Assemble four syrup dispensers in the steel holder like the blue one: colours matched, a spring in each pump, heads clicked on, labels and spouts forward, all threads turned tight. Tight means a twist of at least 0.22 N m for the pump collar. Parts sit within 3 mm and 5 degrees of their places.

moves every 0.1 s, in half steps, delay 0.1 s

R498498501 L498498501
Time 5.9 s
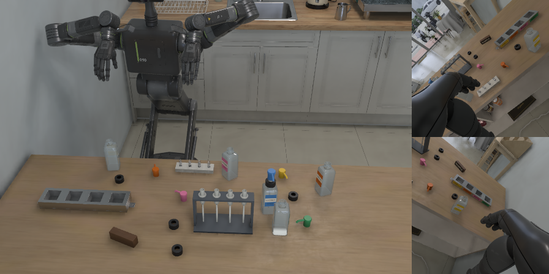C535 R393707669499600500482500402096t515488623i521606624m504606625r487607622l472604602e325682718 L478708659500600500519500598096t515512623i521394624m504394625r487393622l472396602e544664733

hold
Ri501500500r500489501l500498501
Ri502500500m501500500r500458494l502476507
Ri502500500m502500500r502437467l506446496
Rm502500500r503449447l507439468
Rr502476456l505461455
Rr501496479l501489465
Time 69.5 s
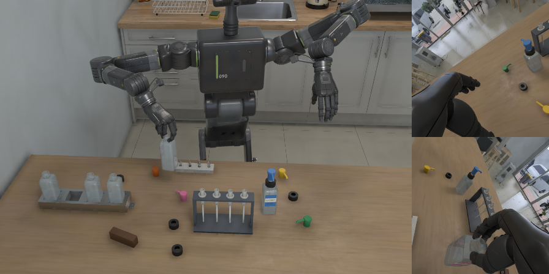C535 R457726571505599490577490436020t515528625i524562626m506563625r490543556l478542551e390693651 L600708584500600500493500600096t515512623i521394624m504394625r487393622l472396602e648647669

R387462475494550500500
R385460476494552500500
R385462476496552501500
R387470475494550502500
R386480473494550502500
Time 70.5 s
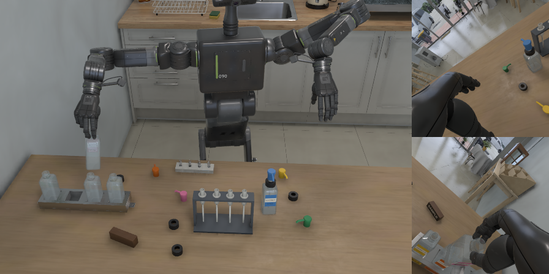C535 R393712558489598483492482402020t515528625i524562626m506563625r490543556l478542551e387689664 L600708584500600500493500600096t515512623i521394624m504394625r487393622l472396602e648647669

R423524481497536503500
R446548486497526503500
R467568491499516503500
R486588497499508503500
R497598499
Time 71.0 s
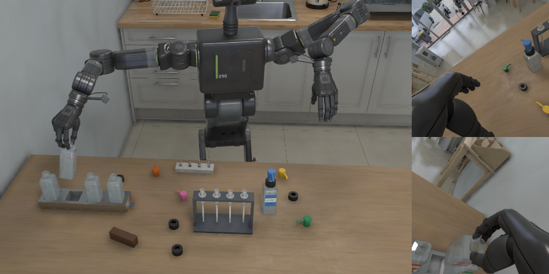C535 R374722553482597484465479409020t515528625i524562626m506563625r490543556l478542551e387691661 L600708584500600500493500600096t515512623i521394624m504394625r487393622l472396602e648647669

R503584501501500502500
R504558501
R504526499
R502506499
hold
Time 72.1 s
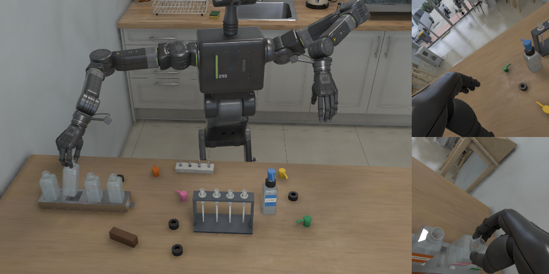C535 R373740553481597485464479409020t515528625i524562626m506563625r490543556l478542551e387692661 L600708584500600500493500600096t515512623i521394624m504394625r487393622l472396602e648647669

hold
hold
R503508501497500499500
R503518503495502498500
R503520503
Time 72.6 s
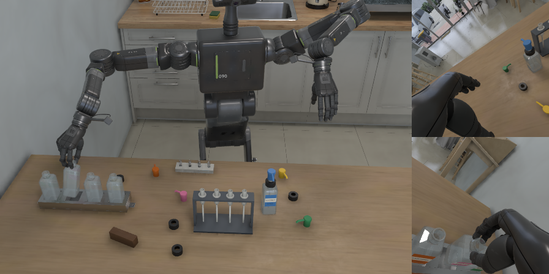C535 R374742553482597484464478410020t515528625i524562626m506563625r490543556l478542551e387692661 L600708584500600500493500600096t515512623i521394624m504394625r487393622l472396602e648647669

R503514501
R508506504
R513502508
R517500511
R512500510
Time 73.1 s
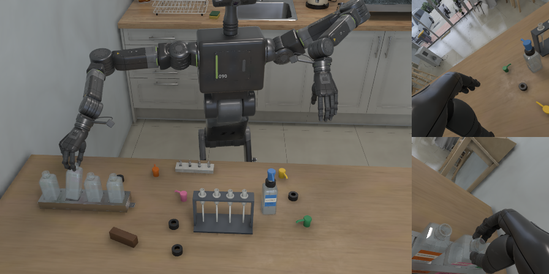C535 R375745554482597483463477410020t515528625i524562626m506563625r490543556l478542551e387692663 L600708584500600500493500600096t515512623i521394624m504394625r487393622l472396602e648647669

R503504501504500494500
R494506494509500490500
R495504491
hold
hold
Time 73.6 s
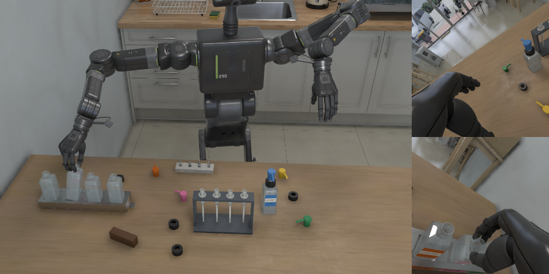C535 R375746554487598486462482409020t515527625i524562626m506563625r490543556l478542551e388692661 L600708584500600500493500600096t515512623i521394624m504394625r487393622l472396602e648647669

hold
hold
hold
R501498502
hold
R503498501
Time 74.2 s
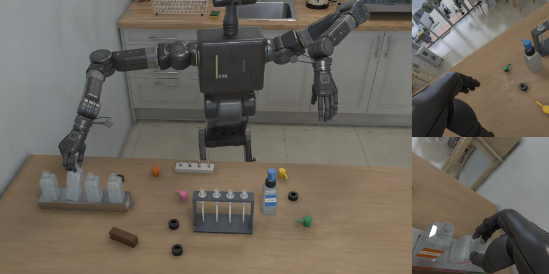C535 R375746554486598486462482409020t515527625i524562626m506563625r490543556l478542551e387692661 L600708584500600500493500600096t515512623i521394624m504394625r487393622l472396602e648647669

hold
hold
R490506489509500490500
R475512479515500482500
R473514474515500482500
R477514477514500484500
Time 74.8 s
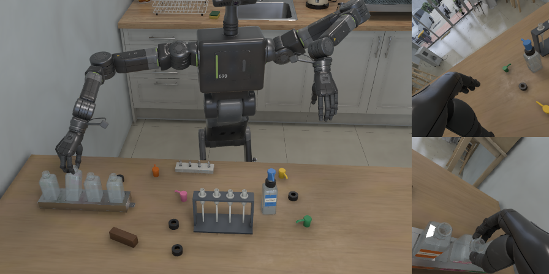C535 R373748552493599492461489409020t515527625i524562626m506563625r490543556l478542551e388694657 L600708584500600500493500600096t515512623i521394624m504394625r487393622l472396602e648647669

R486512484509500490500
R493510492504500494500
hold
R501498502
hold
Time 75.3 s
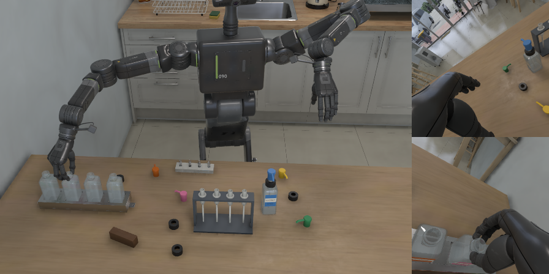C535 R369751549502600499461499408020t515527625i524562626m506563625r490543556l478542551e391698649 L600708584500600500493500600096t515512623i521394624m504394625r487393622l472396602e648647669

hold
Rt501513497i498493498m500496499
Rt500504499i499498499m500499499
Rt500499500i500501500m500501500
Rt500499500m500501500
Rt500498500i500501500m500502500
Rt500498500i500502500m500502500
Rt500495500i500507500m500506500r500499501l500499501
Ri500509500m500506500r500499502l500500503
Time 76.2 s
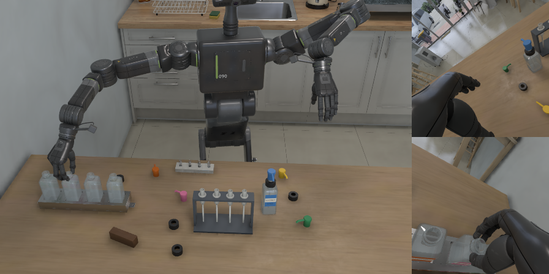C535 R369751549501600499461499408026t514524625i524565626m506566625r490543556l478542551e391698649 L600708584500600500493500600096t515512623i521394624m504394625r487393622l472396602e648647669

Rt501498500i500506500m500505500r500498506l500499504
Rr500499504l501497504
Rr501497504l501498505
Rr501498504
Rr500499503
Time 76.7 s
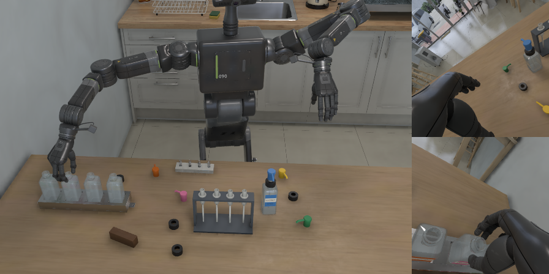C535 R369751549501600499461499408035t515521625i524572626m506572625r490540561l478539556e391698649 L600708584500600500493500600096t515512623i521394624m504394625r487393622l472396602e648647669

R502496499l500500502
R502490499r500501501
R504470501r500501501
R508452499r500501501
R524444496r500500501l501500500
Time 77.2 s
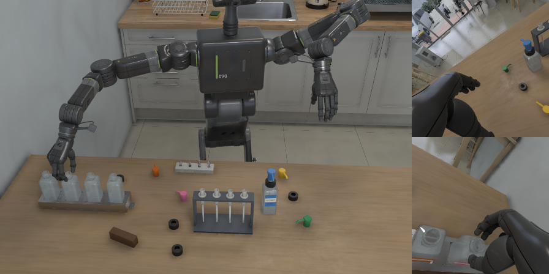C535 R369749549502600499461499408035t515522625i524572626m506572625r490540565l478539560e390698649 L600708584500600500493500600096t515512623i521394624m504394625r487393622l472396602e648647669

R547448489
R577466483501502502500
R602484476501504502500
R619492471500504500500
R627492469500504500500
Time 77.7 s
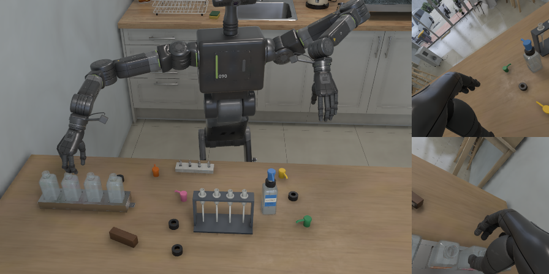C535 R384739545501600499459499409035t515522625i524572626m506572625r490540566l479539560e391697647 L600708584500600500493500600096t515512623i521394624m504394625r487393622l472396602e648647669

R628494471502504499500e523508447
R630494470502504499500e529508440
R628492471500504500500e536508434
R630494470500504500500
R628494471501504502500
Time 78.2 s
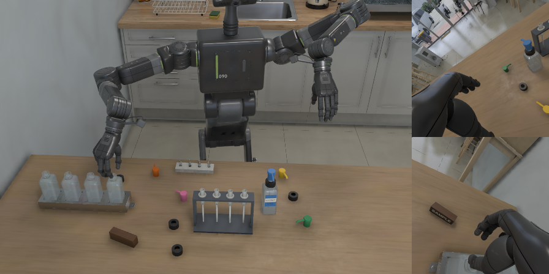C535 R418738537501600499456499410035t515522625i524572626m506572625r490540566l479539560e398700633 L600708584500600500493500600096t515512623i521394624m504394625r487393622l472396602e648647669

R630494470501504502500
R630494470502504499500
R628494471502504499500
R628494471500504500500e583498429
R628492471500504500500e591492433
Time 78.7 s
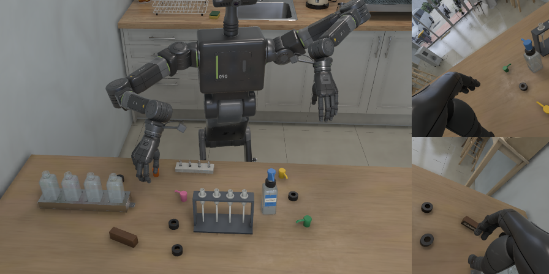C535 R452736529500600500452500412035t515522625i524572626m506572625r490540566l479539560e415703612 L600708583500600500493500600096t515512623i521394624m504394625r487393622l472396602e648647669

R626492471500504500500
R625494474500504500500
R607498478
R585502482500502500500
R553516489
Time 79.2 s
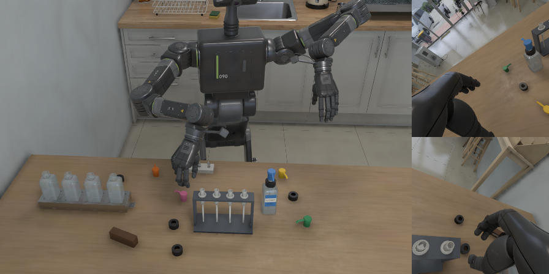C535 R485735521500600500449500414035t515522625i524572626m506572625r490540566l479539560e441702597 L600708583500600500493500600096t515512623i521394624m504394625r487393622l472396602e648646669

R526528495
R506522500
hold
hold
hold
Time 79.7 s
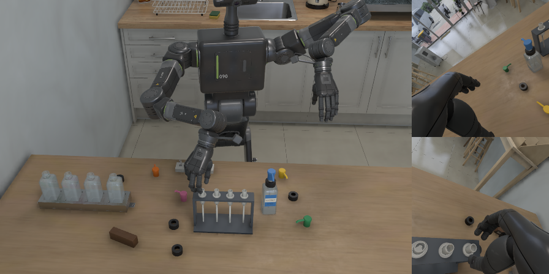C535 R493740519500600500449500414035t515522625i524572626m506572625r490540566l479539560e448703595 L600708583500600500493500600096t515512623i521394624m504394625r487393622l472396602e648647669

hold
hold
R496498501
R492500503
hold
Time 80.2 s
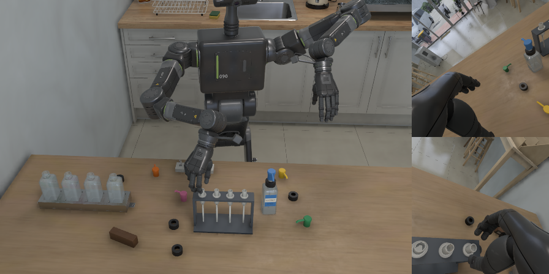C535 R493740519500600500449500414035t515522625i524572626m506572625r490540566l479539560e448703595 L601708583500600500493500600096t515512623i521394624m504394625r487393622l472396602e648647669

hold
hold
R499506503t500506500i500493500m500495500
R497514503
R497522503t500506499i499493499m500495500e498504501
R496522501t500506499i499493499m500495500
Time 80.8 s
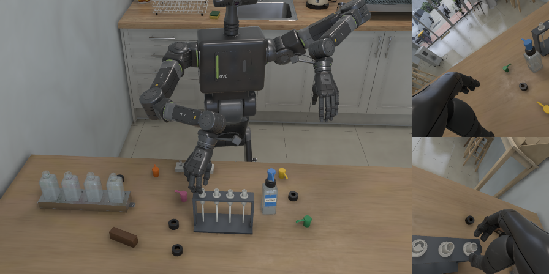C535 R492742519500600500449500414027t515526625i524567626m506568625r490540566l479539560e448705595 L600708584500600500493500600096t515512623i521394624m504394625r487393622l472396602e648647669

R496518501i500494500m500495500
R497516503m500495500
Rt500502500i500495500m500495500
Rt500503501i500494500m500495500
R498498501t500501501i500498500m500495500
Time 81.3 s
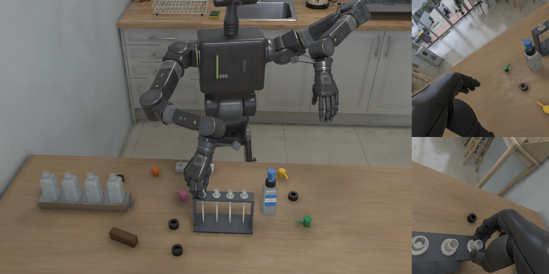C535 R492747519500600500449500414013t515531624i524559626m506560625r490540566l479539560e447706596 L600708583500600500493500600096t515512623i521394624m504394625r487393622l472396602e648646669

Rt500498500m500495500
Rm500495500
Rm500495499
Rt500506499i499497499m500499499
Rt500510498i499495498m500498498r500501498l500500498
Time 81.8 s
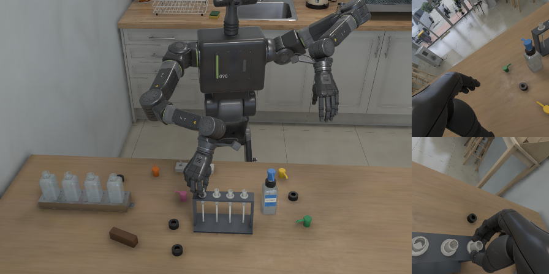C535 R492747519500600500449500414012t515529625i524557626m506554626r490540566l479539560e447706596 L600708583500600500493500600096t515512623i521394624m504394625r487393622l472396602e648646669

Rt500508499i499496499m500500499r500500497
Rm500498499l500500497
Rm500497499r500500497
Rt501507498i499496498m500496498l501500498
Rr500501497l501501498
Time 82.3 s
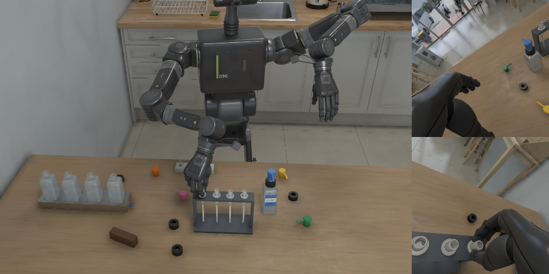C535 R492747519500600500449500414009t515531625i524557626m506555625r490540563l479539557e447706596 L600708584500600500493500600096t515512623i521394624m504394625r487393622l472396602e648646669

R499494503l500501498
R499472503i499496499l500501498
R499446503t501508498m500497499r499501498
R499420503i499495499l500501498
R499406503
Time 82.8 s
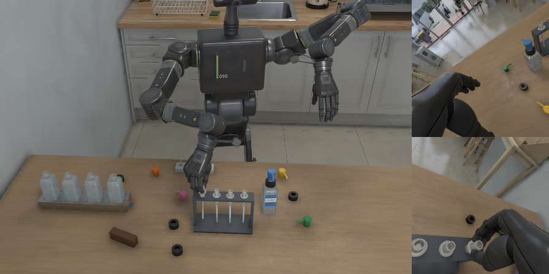C535 R492740519500600500449500414009t515531625i524557626m506555625r490541559l479540554e448702595 L600708583500600500493500600096t515512623i521394624m504394625r487393622l472396602e648646669

R498400501r500501499
R496400501r500501499e509444495
R495404504e508446497
R489416504t501509498l500500499e506452498
R470432506500502500500r500501499
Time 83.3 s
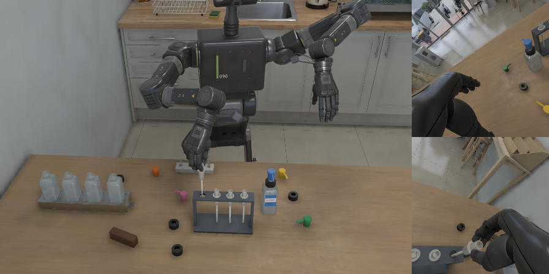C535 R492717519500600500449500414009t515531625i524556626m506555625r490542558l478541552e449691594 L600708583500600500493500600096t515512623i521394624m504394625r487393622l472396602e648646669

R447454513m500496498
R420472519500502500500
R397490522500504500500i499494498r500500499
R382498526500504500500l500501499
R376500528500504500500e409508544
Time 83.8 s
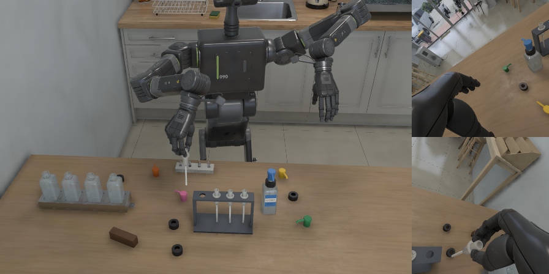C535 R476706522500600500447500415009t515532625i524556626m507555625r490543557l478541552e438687597 L600708583500600500493500600096t515512623i521394624m504394625r487393622l472396602e648647669

R377498530500504500500
R379496529500504500500
R379498529500504500500
R378496527500504500500
R376496528500504500500
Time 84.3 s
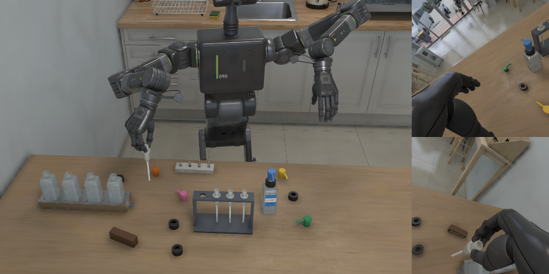C535 R440706530500600500443500418009t515532625i524556626m507555625r490543556l478542551e413690613 L600708584500600500493500600096t515512623i521394624m504394625r487393622l472396602e648647669

R378496527500504500500t502510497i499495498e446500556
R378498527500506500500e450494556
R376496528
R379496529500504500500
R379496529500504500500
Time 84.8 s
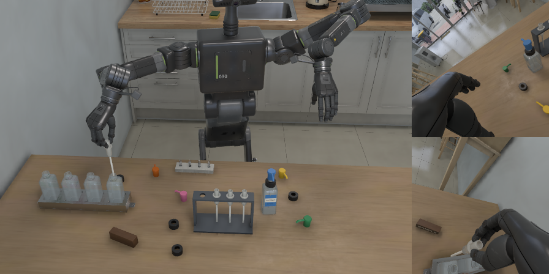C535 R410706536500600500440500420008t516532624i524557626m507555625r490543556l478542551e402690625 L600708584500600500493500600096t515512623i521394624m504394625r487393622l472396602e648647669

R379496529501504502500
R380496527499504503500
R382496526498506501500
R380496527
R382496526500504500500
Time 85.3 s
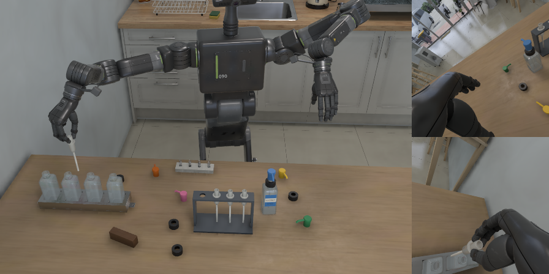C535 R377705544500600500437500422008t516532624i524557626m507555625r490543556l478542551e397690634 L600708584500600500493500600096t515512623i521394624m504394625r487393622l472396602e648647669

R386498526501504502500
R406500522499504503500e504482494
R427506516
R457516509
R479524506501502502500
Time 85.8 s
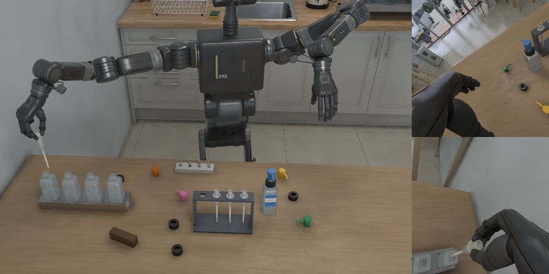C535 R348707550500600500435500424008t516532624i524557626m507555625r490543556l478542551e397686633 L600708584500600500493500600096t515512623i521394624m504394625r487393622l472396602e648647669

R491516503
R499504503
R503498501
hold
hold
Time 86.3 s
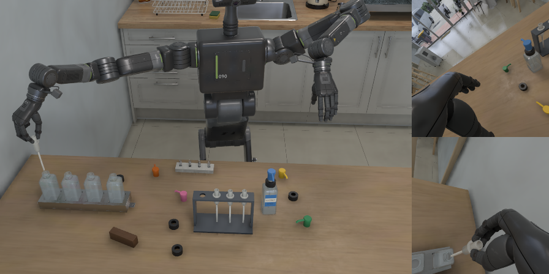C535 R346710550500600500434500425008t516532624i524557626m507555625r490543556l478542551e397687634 L600708584500600500493500600096t515512623i521394624m504394625r487393622l472396602e648647669

hold
R504496501
R508496499
hold
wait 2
R503506503497500499500
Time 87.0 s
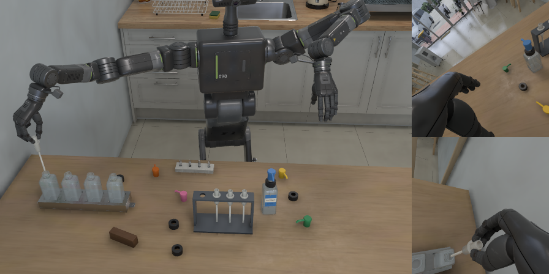C535 R346710550500600500434500425008t516532624i524557626m507555625r490543556l478542551e397687634 L600708584500600500493500600096t515512623i521394624m504394625r487393622l472396602e648647669

R504518505
R501540504497500499500
R501558502
R503566501503500501500
R504566499506500506500
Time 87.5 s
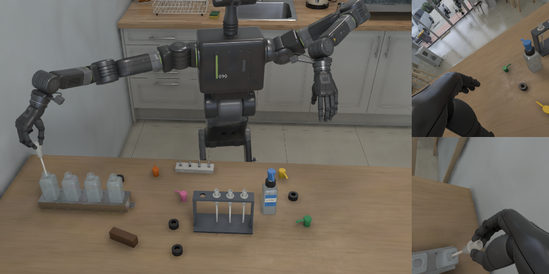C535 R347719550501600499434500425008t516532624i524557626m507555625r490543556l478542551e395691638 L600708584500600500493500600096t515512623i521394624m504394625r487393622l472396602e648647669

R509554495512500510500
R510542492516500514500
R508528493513500512500
R506520498509500507500
hold
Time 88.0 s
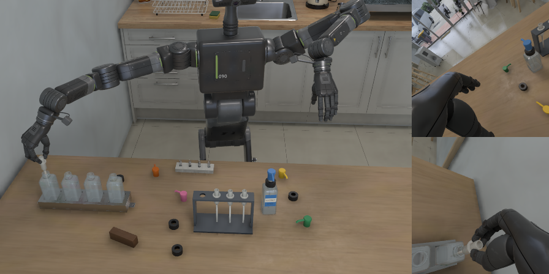C535 R348733549491599510434502425008t516532624i524557626m507555625r490543556l478542551e396696636 L600708584500600500493500600096t515512623i521394624m504394625r487393622l472396602e648647669

R501500502
hold
hold
hold
hold
R503504501
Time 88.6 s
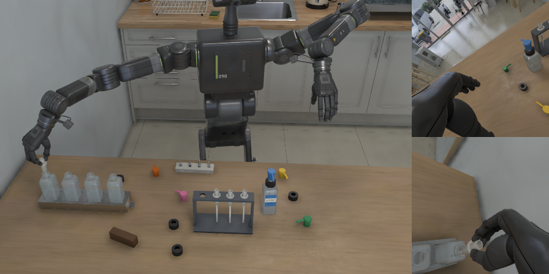C535 R347734549491599511434502425008t516532624i524557626m507555625r490543556l478542551e396696635 L600708584500600500493500600096t515512623i521394624m504394625r487393622l472396602e648647669

R503512501
R503512501
R503506501
R506502498
R509502495
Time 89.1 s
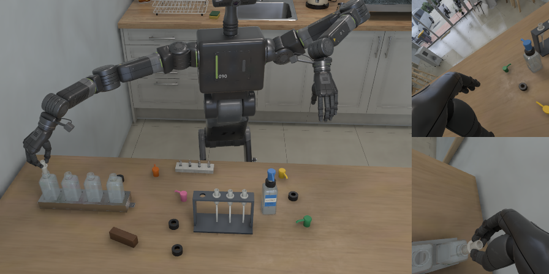C535 R348737549491599511434502425008t516532624i524557626m507555625r490543556l478542551e396697636 L600708584500600500493500600096t515512623i521394624m504394625r487393622l472396602e648647669

R504504499492500495500
R496508508486500490500
R490514514485500488500
R493520511488500490500
R496518508491500493500
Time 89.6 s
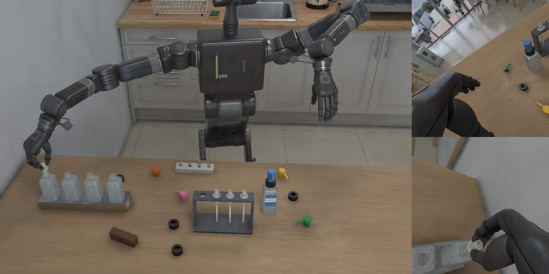C535 R347740550498600502434500425008t516532624i524557626m507555625r490543556l478542551e394698639 L600708584500600500493500600096t515512623i521394624m504394625r487393622l472396602e648647669

R499516504494500496500
R501512502
R503510501
R503506501
hold
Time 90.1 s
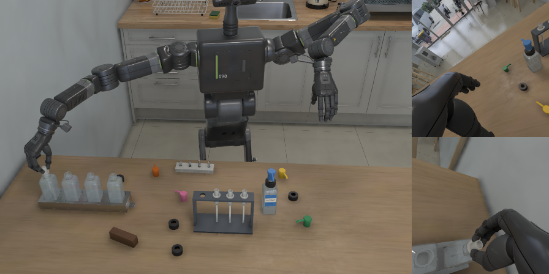C535 R347745550501600499434500425008t516532624i524557626m507555625r490543556l478542551e393699642 L600708584500600500493500600096t515512623i521394624m504394625r487393622l472396602e648647669

hold
hold
Rt500505499i499497499m500498499
Rt499500500i500499500m500499500
R503496501t500499500i500501500m500501500
Rt500499500i500502500m500502500
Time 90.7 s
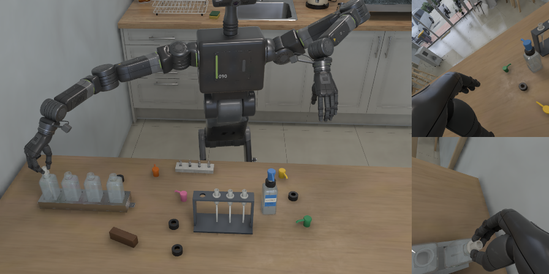C535 R347745551501600499434500425010t515531625i524557626m507555625r490543556l478542551e393699642 L600708584500600500493500600096t515512623i521394624m504394625r487393622l472396602e648647669

Rt500498500i500503500m500503500
Rt500498500i500503500m500503500
Rt500493500i500510500m500511500r500499502l501498503
Rt500490500i500512500m500514500r500498506l500499503
Rt500494500r500499505l501498506
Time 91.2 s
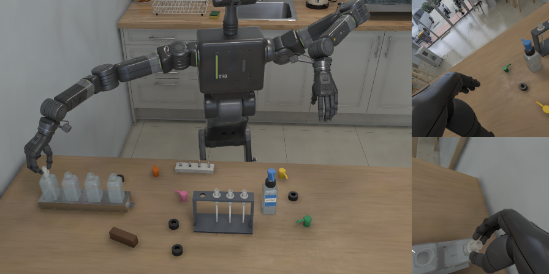C535 R347745551501600499434500425028t515524625i524567626m507566625r490542558l478541553e393699642 L600708584500600500493500600096t515512623i521394624m504394625r487393622l472396602e648647669

Rr500499503l500500504
Rr500500502l500500503
Rr500500502l500500502
Rr500500502
Rr500500502
R502496499r500500502l501500501
R502494499r500500502
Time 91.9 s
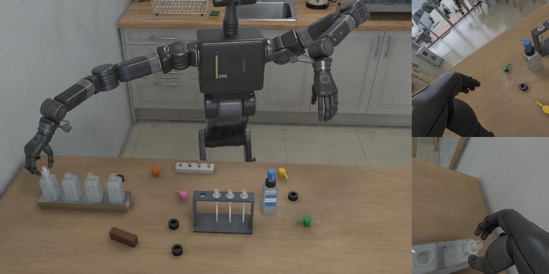C535 R347745551501600499434500425035t515521625i524572626m507572625r490541564l478540558e393699642 L600708584500600500493500600096t515512623i521394624m504394625r487393622l472396602e648647669

R503482501
R504462501r500499501l500499501
R515448499
R534446494500498500500
R558458490e495484508
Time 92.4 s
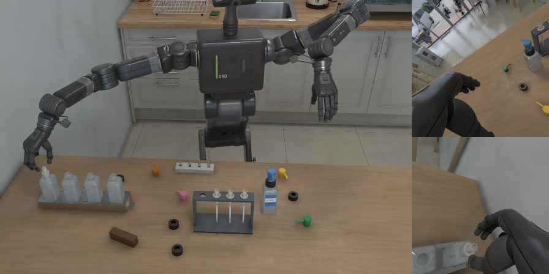C535 R348737550501600499434499425035t515521625i524572626m507572625r490540566l479539560e393697642 L600708584500600500493500600096t515512623i521394624m504394625r487393622l472396602e648647669

R582478485500498500500
R601494480500498500500
R615500477502496499500
R623500475
R629498474500496500500
